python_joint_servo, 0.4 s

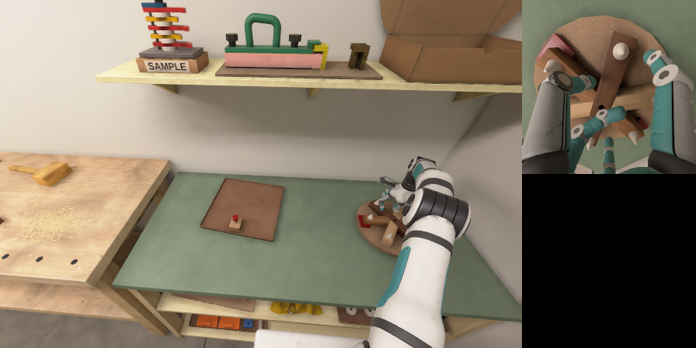R joints 30 64 48 1 68 69, 688 -361 88, 0 2 -100, -17 -99 -2, 158, tips 0 -45 146, 82 -27 147, 72 99 125, -55 76 145, 14 4 120. Torso joints 781. Base. Camera 28 191 831, 76 6 -65, 8 -100 0
arm.servo_j([0.529, 1.121, 0.843, 0.017, 1.181, 1.202])
arm.gripper.move(0.158)
arm.move_thumb(0.000, -0.045, 0.146)
arm.move_index(0.082, -0.027, 0.147)
arm.move_middle(0.072, 0.099, 0.125)
arm.move_ring(-0.055, 0.076, 0.145)
arm.move_little(0.014, 0.004, 0.120)
torso.move(0.781)
base.move(0.000, 0.000, 0.000)

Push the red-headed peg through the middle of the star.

arm.servo_j([0.526, 1.094, 0.858, 0.005, 1.185, 1.209])
arm.move_thumb(0.000, -0.045, 0.147)
arm.move_middle(0.073, 0.102, 0.122)
arm.move_ring(-0.055, 0.076, 0.144)
arm.move_little(0.015, 0.005, 0.121)
